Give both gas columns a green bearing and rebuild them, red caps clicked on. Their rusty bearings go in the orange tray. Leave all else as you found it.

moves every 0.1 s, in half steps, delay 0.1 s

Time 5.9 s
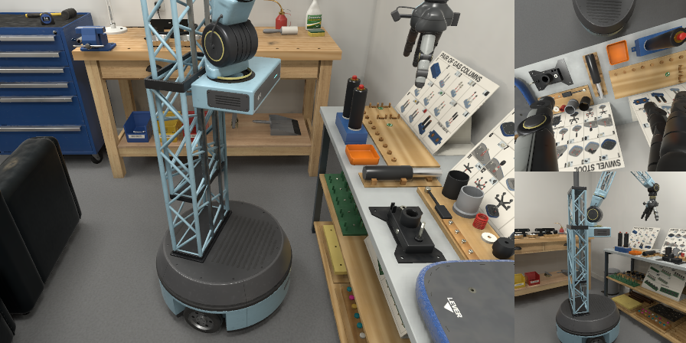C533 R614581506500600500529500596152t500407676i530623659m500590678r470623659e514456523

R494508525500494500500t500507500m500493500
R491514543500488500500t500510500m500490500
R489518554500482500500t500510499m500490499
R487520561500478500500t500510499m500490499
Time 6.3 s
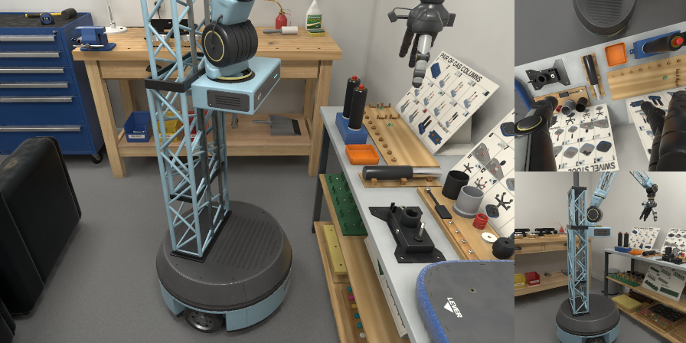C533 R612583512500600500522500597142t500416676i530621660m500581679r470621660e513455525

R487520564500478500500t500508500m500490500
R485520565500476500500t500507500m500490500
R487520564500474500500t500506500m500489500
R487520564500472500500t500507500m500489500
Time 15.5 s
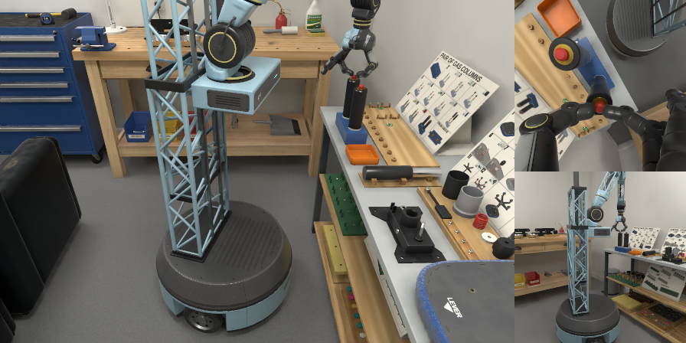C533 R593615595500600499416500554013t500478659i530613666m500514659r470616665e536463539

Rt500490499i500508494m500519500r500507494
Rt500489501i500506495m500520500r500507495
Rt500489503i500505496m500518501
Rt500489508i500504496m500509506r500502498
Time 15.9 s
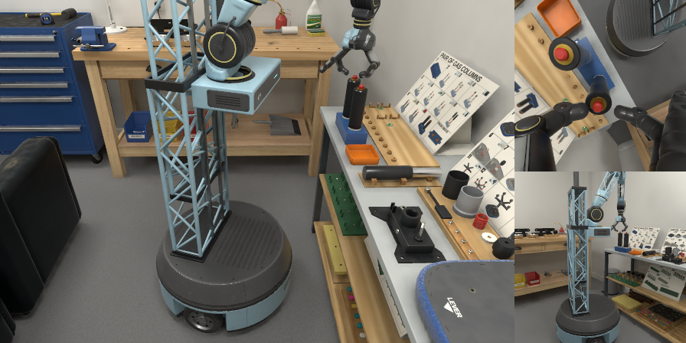C533 R593615595500600499416500554044t500468658i530621660m500535659r470624658e536463539

Rt500490510m500505511
Ri500503497r500502498
Rt500498503i500503497m500499505r500504496
Rt500499501r500504496
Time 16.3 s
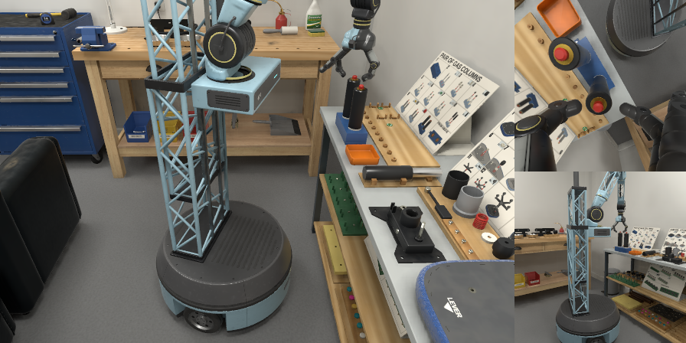C533 R593615595500600499416500554063t500456669i530621660m500543670r470622659e536463539

hold
Rt500501498i500503497r500504496
Rt500501498r500503497
Rt500500499i500503497
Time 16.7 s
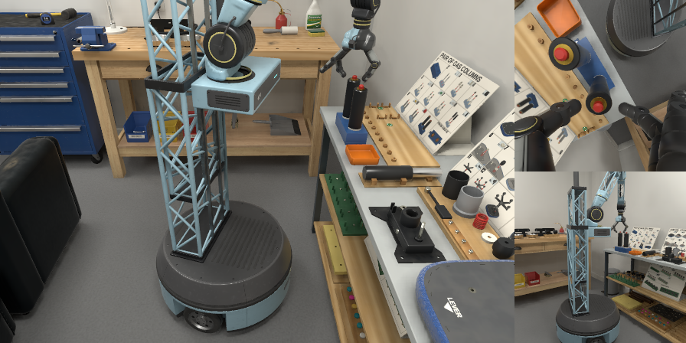C533 R593615595500600499416500554061t500457668i530619662m500541670r470622660e536463539

Ri500503497
R500502500i500503497
R500518500i500506494r500503497
R500534500i500507494
R501544502
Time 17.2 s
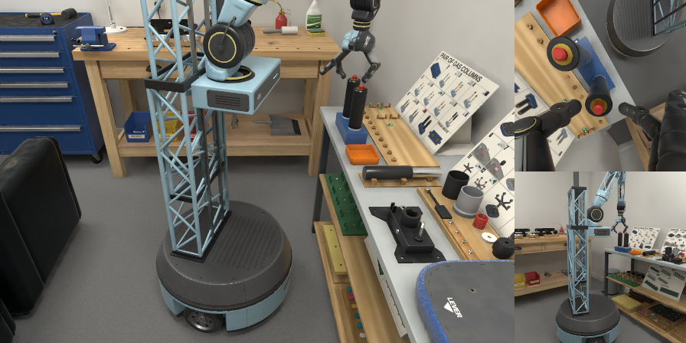C533 R593619595500600499416500554062t500456668i530619662m500541670r470620661e539464539

R502540499i500504497r500503497
R500524500i500503498
R499508498
Rr500503497
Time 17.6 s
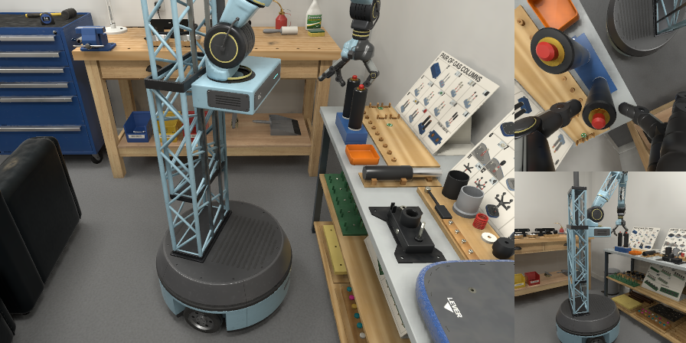C533 R593625595500600499416500554062t500456668i530624657m500541670r470619662e544467540

hold
Rt500502497m500498497r500506495
Rt500505492m500495492
hold
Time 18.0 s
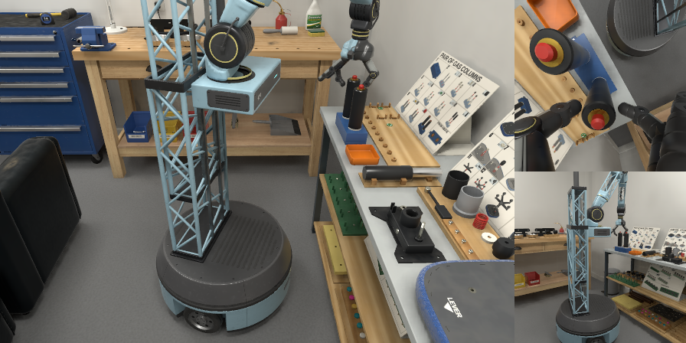C533 R593625595500600499416500554059t500457667i530624658m500540669r470620661e544467540

Rt500503495m500496493
Rt500502497m500496496
Rt500500501m500495498
Rt500496507m500496500
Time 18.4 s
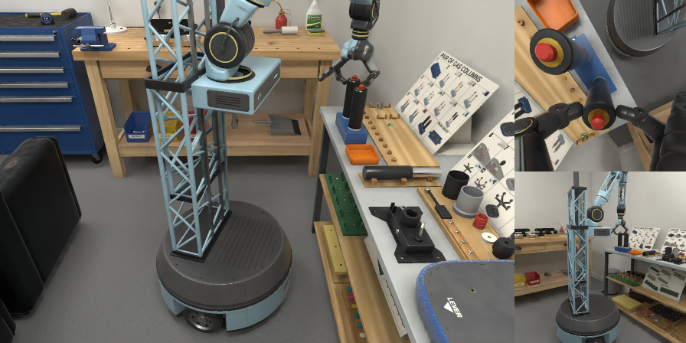C533 R593625595500600499416500554048t500462659i530624658m500534660r470624657e544467540

Rm500495500
Rt500502502i500501499m500497499
Rt500510495i500498502m500490496r500497503
Rt500515492i500494505m500484493r500493506
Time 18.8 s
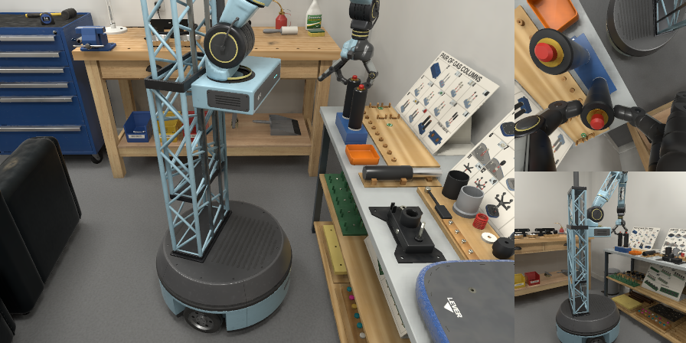C533 R593625595500600499416500554045t500461664i530623659m500530660r470624658e544466540

Rt500515493i500491507m500482492r500491508
Rt500513493i500491507m500480491r500492506
Rt500513492i500494505r500492506
Ri500497502r500494505
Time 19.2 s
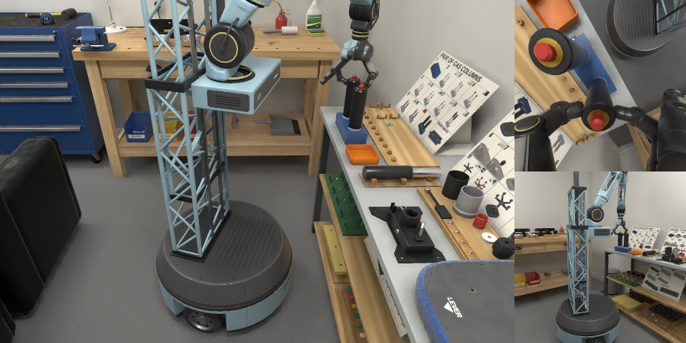C533 R593625595500600499416500554043t500463661i530610669m500529659r470613667e544467540

hold
hold
Rt500513494i500497502r500498501
Rr500496502
R502494499r500495503
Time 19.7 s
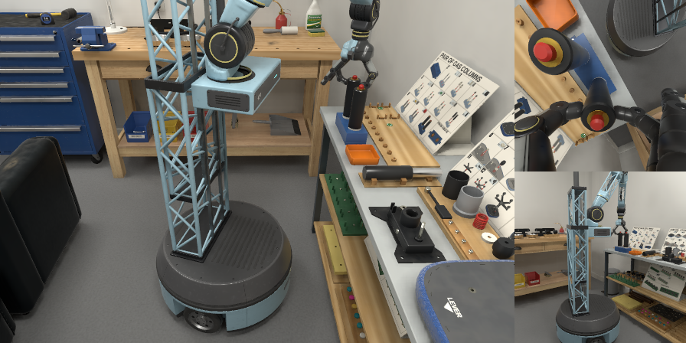C533 R593625595499600500416500554043t500463661i530608670m500529659r470608670e544467540

Rr500495503
Rr500495503
hold
hold
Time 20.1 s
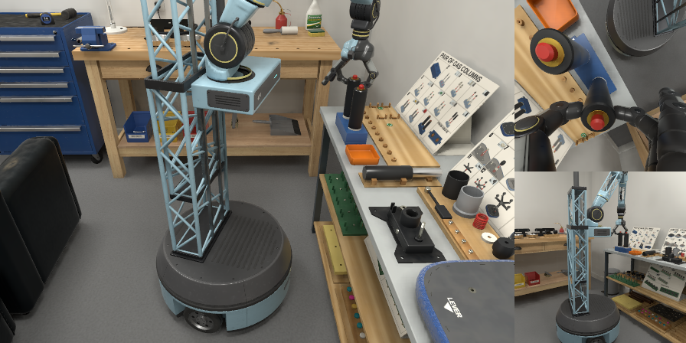C533 R593625595499600500416500554043t500463661i530606672m500529659r470601674e544467540

R500480500
R500458500
R499428498
R500402500
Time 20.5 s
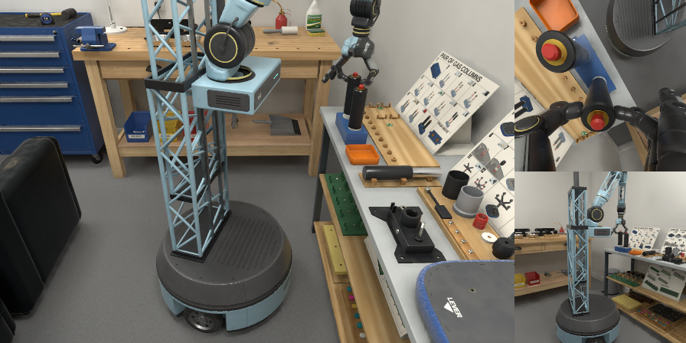C533 R593621595499600500416500554043t500463661i530606672m500529659r470600674e541465539

R500386500500500500500
R500382500
R500384500
R501386502
